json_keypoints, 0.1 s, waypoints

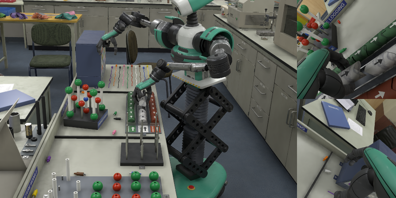R 420 -303 1043, 0 0 -100, 86 -51 0, 71, tips 15 4 124, 24 89 125, 6 90 125, -10 40 66, -21 39 60. L 410 75 864, 5 8 -100, -87 50 -1, 30, tips 15 -24 124, 24 -70 125, 7 -70 125, -10 -43 56, -22 -42 51. Base. Camera 1366 1590 1562, -51 -78 -36, -84 54 3
{"right": {"points": [419.3, -303.6, 1162.6, 380.4, -280.0, 1042.5, 458.8, -326.2, 1042.6], "thumb": [14.8, 3.6, 124.2], "index": [24.0, 89.4, 125.3], "middle": [6.3, 89.8, 125.1], "ring": [-9.8, 40.3, 66.0], "little": [-21.5, 39.2, 59.7]}, "left": {"points": [403.7, 65.6, 983.7, 388.1, 87.8, 864.1, 431.9, 62.8, 864.4], "thumb": [14.8, -24.2, 124.5], "index": [23.5, -69.5, 125.5], "middle": [6.5, -69.8, 125.2], "ring": [-9.7, -42.9, 56.0], "little": [-21.8, -41.7, 51.0]}, "base": [0.0, 0.0, 0.000]}

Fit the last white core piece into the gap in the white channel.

{"right": {"points": [418.4, -303.2, 1162.2, 379.5, -279.7, 1042.1, 458.0, -325.9, 1042.2], "thumb": [14.9, 3.4, 124.2], "index": [24.0, 89.6, 125.2], "middle": [6.3, 90.0, 125.1], "ring": [-9.8, 40.4, 65.5], "little": [-21.3, 39.2, 59.8]}, "left": {"points": [399.0, 57.5, 974.3, 395.1, 85.8, 856.4, 426.6, 67.8, 856.6], "thumb": [14.8, -30.1, 123.0], "index": [23.5, -66.2, 124.6], "middle": [6.6, -66.8, 124.2], "ring": [-9.8, -43.1, 55.8], "little": [-21.2, -40.9, 51.4]}, "base": [-0.2, -0.5, -0.001]}
